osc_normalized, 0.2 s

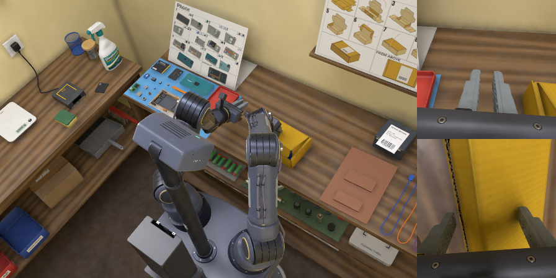R 483 28 92, 33 -4 -94, 94 -9 33, 78. L 554 219 126, 91 -8 -41, -8 -100 1, 15. Base. Camera -317 -519 1511, 38 44 -81, 60 -79 -15

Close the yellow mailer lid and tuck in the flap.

[-0.047, 0.005, -0.014, 0.020, 0.263, 0.004, -0.41, 0.000, 0.000, 0.000, 0.000, 0.000, 0.000, 0.73, 0.000, 0.000, 0.000]
